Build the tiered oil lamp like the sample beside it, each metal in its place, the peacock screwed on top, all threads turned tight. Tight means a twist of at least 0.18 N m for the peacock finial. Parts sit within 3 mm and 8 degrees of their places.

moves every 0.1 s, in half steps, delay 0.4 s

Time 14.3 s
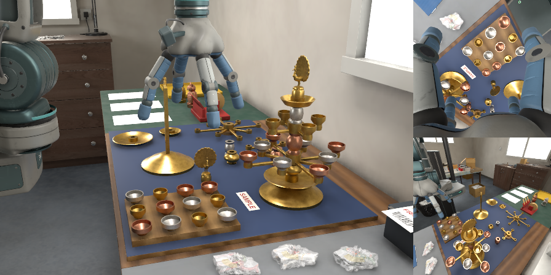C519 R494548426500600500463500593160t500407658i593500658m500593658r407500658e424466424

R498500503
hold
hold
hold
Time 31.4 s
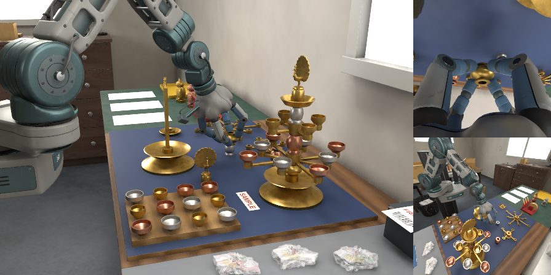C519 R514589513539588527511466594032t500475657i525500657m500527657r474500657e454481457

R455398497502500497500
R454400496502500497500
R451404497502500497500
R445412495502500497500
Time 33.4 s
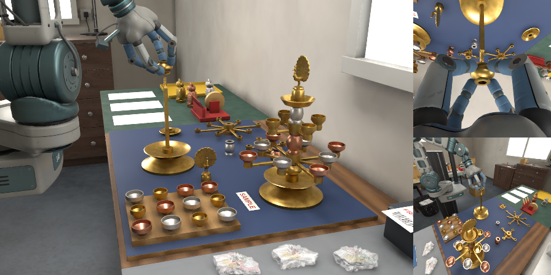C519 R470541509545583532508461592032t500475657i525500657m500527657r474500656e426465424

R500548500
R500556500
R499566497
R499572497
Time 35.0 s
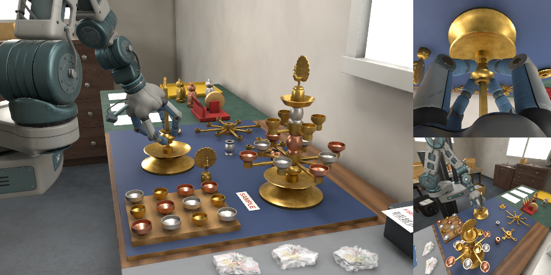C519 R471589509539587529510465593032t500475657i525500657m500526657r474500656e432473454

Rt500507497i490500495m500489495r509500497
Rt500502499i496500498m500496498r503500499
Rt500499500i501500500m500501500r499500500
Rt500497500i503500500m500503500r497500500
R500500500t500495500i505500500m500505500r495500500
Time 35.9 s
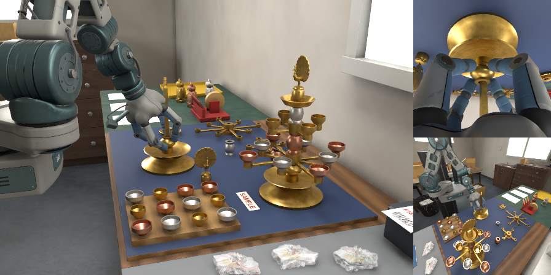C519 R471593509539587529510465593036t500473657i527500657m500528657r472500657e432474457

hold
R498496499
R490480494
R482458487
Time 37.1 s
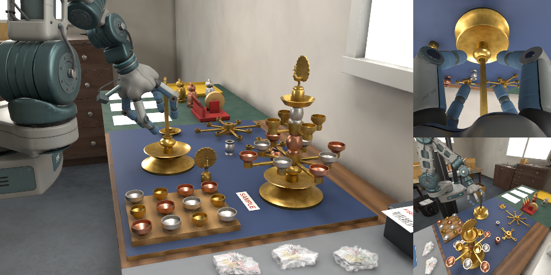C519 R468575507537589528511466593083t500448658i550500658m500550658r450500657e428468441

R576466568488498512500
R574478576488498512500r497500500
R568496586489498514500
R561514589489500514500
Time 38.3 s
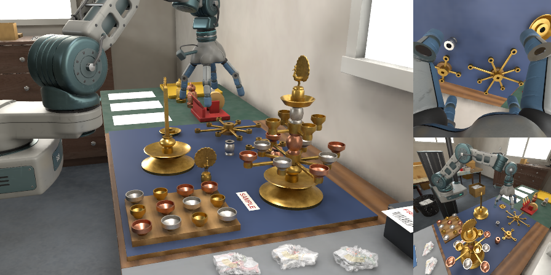C519 R503570551509599506513493599160t500410657i590500658m500590657r409500658e459489489

R509562528
R505546512502500501500
R503524502
R503508499500502500500
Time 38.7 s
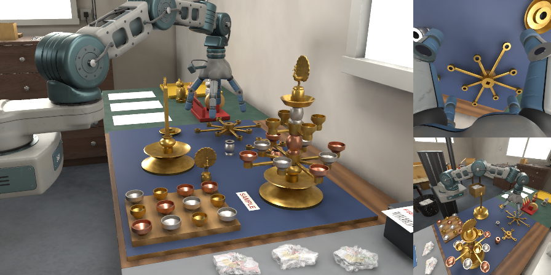C519 R507585567499600499513501599160t500410657i590500658m500590657r410500658e466508509

hold
hold
hold
R500514500
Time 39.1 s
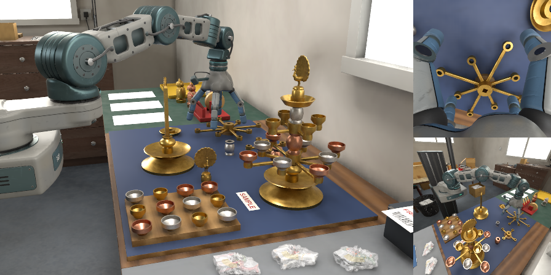C519 R508596570497600498512502599160t500410657i590500658m500590657r410500658e467518515

R499528502500498500500
R499540502
R499542502
R499538502
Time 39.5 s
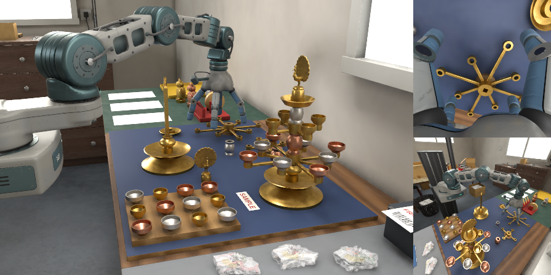C519 R508596570497600498512503599160t500410657i590500658m500590657r410500658e467518515

R502530501
R500516500
hold
hold
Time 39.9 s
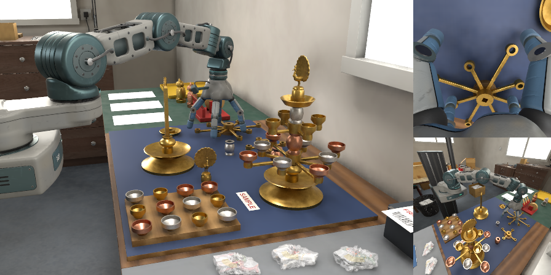C519 R508603571497600498512503599160t500410657i590500658m500590657r410500658e467522517

Rt500507500i494500500m500494500r506500500
Rt500513500i488500500m500488500r512500500
Rt500512500i488500500m500488500r511500500
Rt500512500i489500500m500489500r511500500
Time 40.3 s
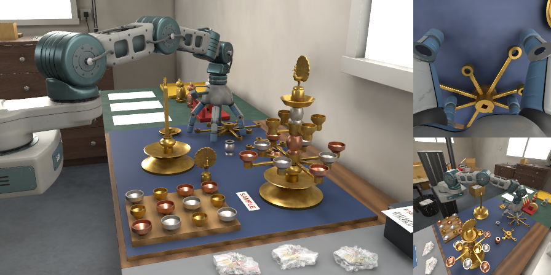C519 R508607571497600498512503599160t500410657i590500658m500590657r410500658e467524517

Rt500512500i503500500m500489500r511500500
R503500499t500512500m500501500r511500500
Rt500512500r498500500
Rt500512500
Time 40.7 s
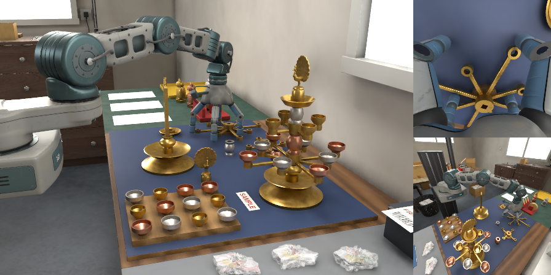C519 R508607571497600498511503599136t500423657i580500657m500578658r421500658e467524517

Rt500512500
Rt500512500
Rt500512500
Rt500512500
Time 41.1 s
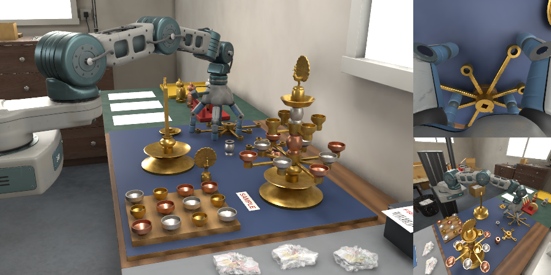C519 R508607571497600498512503599120t500438657i584500657m500577658r426500658e467524517

Rt500512500
Rt500512500
Rt500501499i496500501m500497500r502500500
Rt500499499i495500502m500495501r504500501
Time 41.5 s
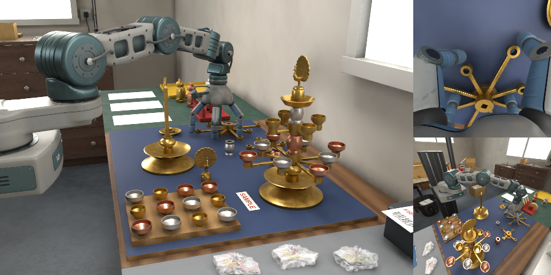C519 R508607571497600498512503599105t500453658i584500657m500578658r423500658e467524517

Rt500501499i492500501m500492501r507500500
hold
hold
hold
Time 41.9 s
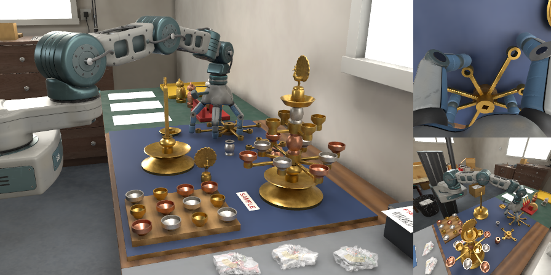C519 R508607571497600498512503599098t500461658i583500658m500578658r424500658e467524517

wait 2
Rt500506498i489500502m500488501r512500501
R500496500t500513496i477500502m500477501r523500501
R500476500t500518493i467500501m500467499r533500499
R498452499t500517494i467500501m500467499
R497420494e497452482
R490396485r533500499e495438469
R485388475e490424457
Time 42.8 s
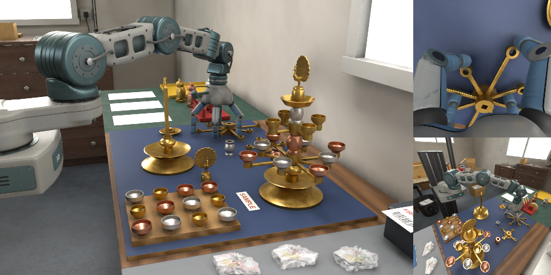C519 R508607571497600498512503599093t500462657i579500658m500574658r427500658e467524517

R475396464e485414451
R467404453e480414439
R463410445503502499500e478416431
R461412440
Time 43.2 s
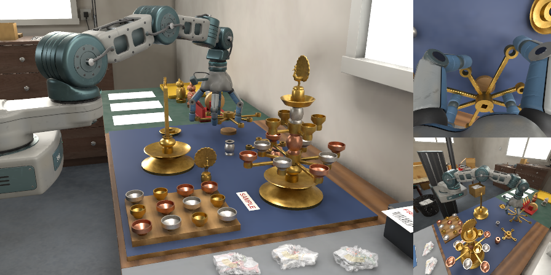C519 R507593569497600497512503599090t500464656i578500658m500573658r427500658e467516514

R459414439
R458414441500502500500
R459416439
R457420435
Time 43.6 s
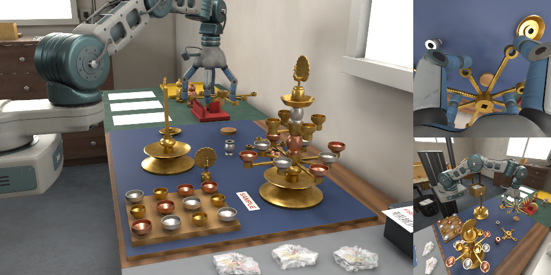C519 R501573560497600498512503599090t500464656i578500658m500573658r427500658e463498502

R453428430501502498500
R447438425
R446450419
R443466415500502500500
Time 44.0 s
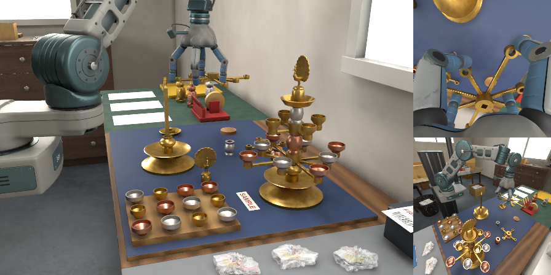C519 R492556548496600498514503599090t500464656i578500658m500573658r427500658e457484488

R441478412
R439490411502502501500
R439498411
R443502415500502500500
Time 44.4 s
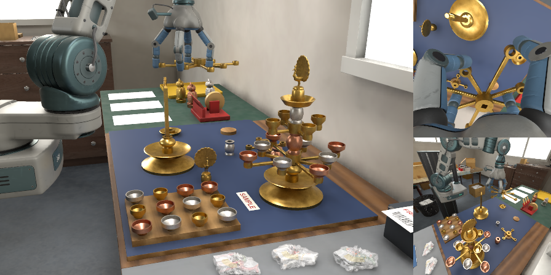C519 R482544532497600498514503599090t500464656i578500658m500573658r427500658e448474471

R449504426t500515495i468501501m499469498r533501499
R463506445
R476506465m499469498
R489502484i468501501m499469499r533501499
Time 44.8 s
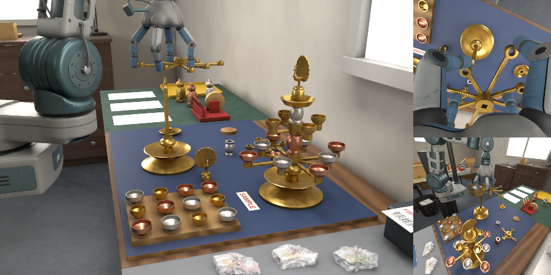C519 R469542514496600498516502599090t500464656i578500658m500573658r427500658e439468451

Ri468501501m499469499r533501499
Rm499469498
Rm499469498
R500496500502502497500m498469498r533501498
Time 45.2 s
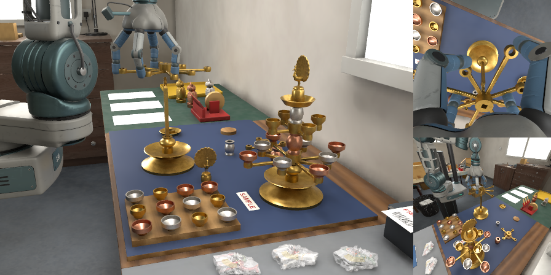C519 R461544502496600498516503599090t500464656i578500658m500573658r427500658e433466439

Rm498469498r533501498
R500496500504500498500m498469498r533501498
Rm498469498
Ri468501501m498469499r533501499
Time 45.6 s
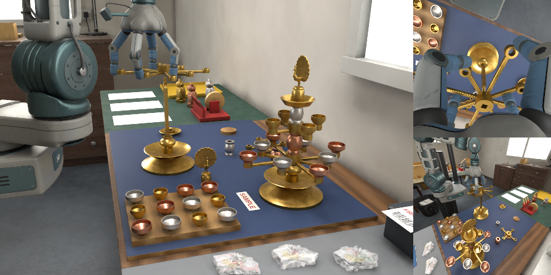C519 R460544501496600497516503599090t500464656i578500658m500573658r427500658e432466439

Ri468501501m498469499r533501499
R500502500502500497500i468501501m498469499r533501499
R498514499505498496500i468501501m498469499r533501499
R497524501506498494500i468501501m498469499r533501499
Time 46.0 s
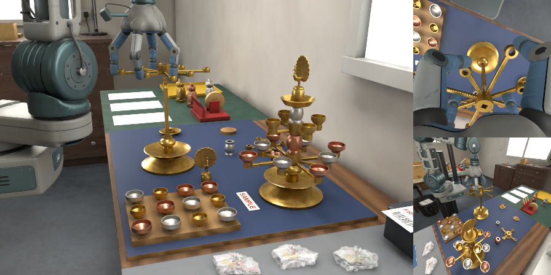C519 R460544501496600498517502599090t500464656i578500658m500573658r427500658e432466438

R498530499i468501501m498469499r533501499
R500532500i468501501m498469499r533501499
R500532500i468501501m498469499r533501499
R500534500i468501501m498469499r533501499
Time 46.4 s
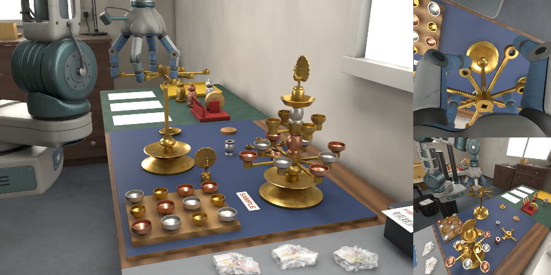C519 R460546501497600499516501599090t500464656i578500658m500573658r427500658e432466438

R500534500i468501501m498469499r533501499
R500538500502500497500i468501501m498470499r533501499
R498546499i468501501m498470499r533501499
R498552499505500496500i468501501m498470499r533501499
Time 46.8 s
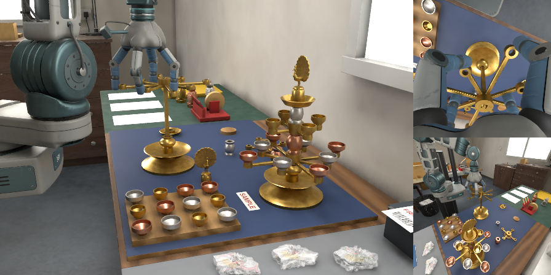C519 R460555501498600500516500599090t500464656i578500658m500573658r427500658e432466439

R500554500505500496500i468501501m497470499r533501499
R500556500i468501501m497470499r533501499
R498558499502500497500i468501501m497470499r533501499
R500560500i468501501m497470499r533501499e513516529
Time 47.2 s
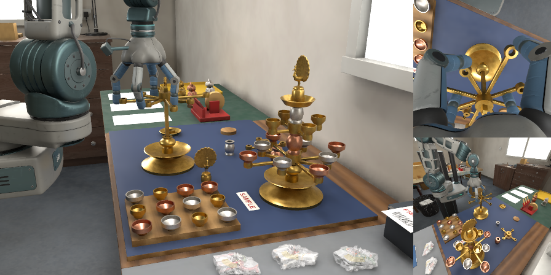C519 R460564501499600500516500599090t500464656i578500658m500573658r427500658e434466442

R500556500t500514496i468501501m497470499r533501499
R500548500i468501501m497470499r533501499
R500538500i468501501m497470499r533501499
R500524500i468501500m497470498r533501498
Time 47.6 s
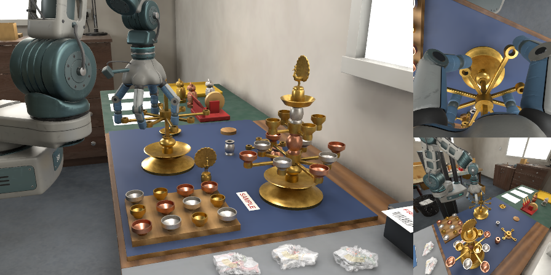C519 R460578501500600501516499599090t500464656i577500658m500573658r427500658e436468447

R498508499i469501500m497470498r533501498
Ri469501500m497470498r533501498
Ri469501501m497470499r533501499
Ri469501501m497470499r533501499
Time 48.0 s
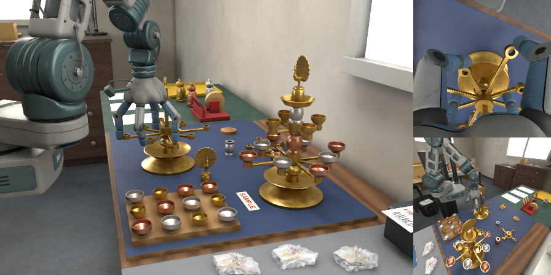C519 R460588501500600501516499599090t500463656i577500658m500573658r427500658e439471454

R500500500500500500500t500511497i476501502m497477500r525501500
Rt500504499i492500501m499492501r509500501
R500498500t500499500i501500500m500501500r499500500
Rt500497500i503500500m500503500r497500500
Rt500495500i505500500m500505500r495500500
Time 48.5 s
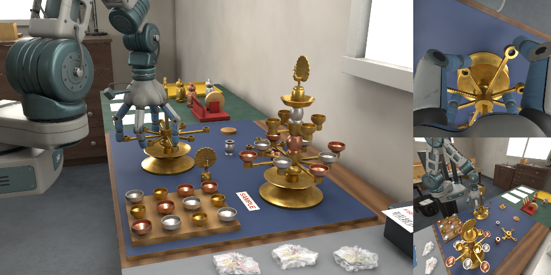C519 R460589501500600502516498599090t500463656i577500658m500573658r427500658e440471455

Rt500471501i515500500m500517500r483500500
Rt500451499i512500499m500518499r482500499
Rt500460500i508500499m500513499r488500499
Rt500480499
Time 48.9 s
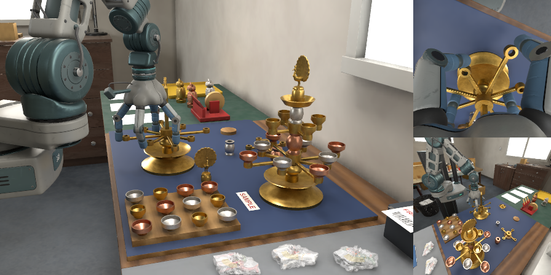C519 R460589501500600501517499599095t500461657i580500658m500575658r424500658e440471455

Rt500492500m500501500
hold
Rm500499500
R501496498m500496500r503500500
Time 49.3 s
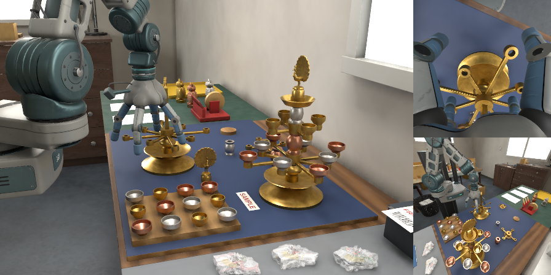C519 R460589501500600502516498599156t500417658i592500658m500592657r407500657e440471455

R499490497i499500500m500497500
R495484497i497500500
R486470492r501500500
R480454486
R479438485500498500500
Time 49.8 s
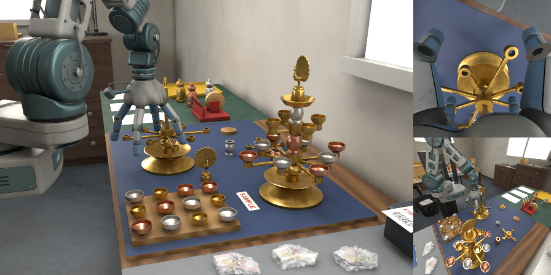C519 R460589501501600502516498599160t500409658i593500657m500592657r407500657e440471455

R486430492500496500500t500505500i494500500m500494500r507500500
R512438514500494500500t500511500i488500500m500488500r513500500
R540452535499490502500t500511500i488500500m500488500r512500500
R565472555497488501500t500511500i489500500m500489500r512500500
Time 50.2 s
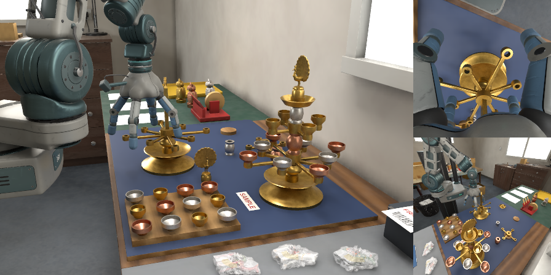C519 R458582499501600502516498599160t500409658i590500657m500590657r410500657e436469449

R580484566498488499500t500511500i489500500m500489500r512500500
R587492570500486500500t500511500i489500500m500489500r512500500
R590494567500486500500t500510500i489500500m500489500r512500500
R595494559501486498500t500511500i489500500m500489500r512500500
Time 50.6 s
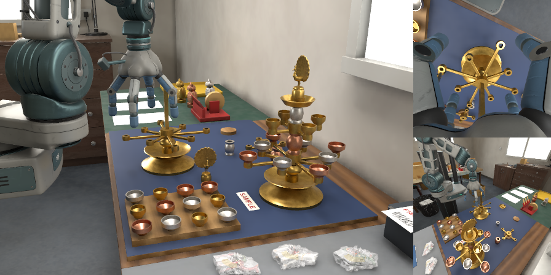C519 R460569501501600502512498599142t500419658i580500658m500580658r421500658e435467444

R601496550501486498500t500511500i489500500m500489500r512500500
R605496534499486497500t500511500i489500500m500489500r512500500
R611498521499484497500t500511500i488500500m500488500r512500500e558542539
R611500505501484498500t500512500i488500500m500488500r512500500
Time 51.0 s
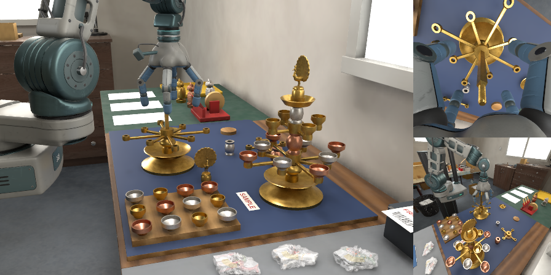C519 R478567515500600501502499600116t500433658i568500658m500568658r434500658e444471459

R611504489501486498500t500513500i488500500m500488500r512500500
R610504479501486498500t500513500i488500500m500488500r512500500
R606506470501486498500t500512500i487500500m500487500r511500500
R605508460499488497500t500506500i494500500m500494500r506500500
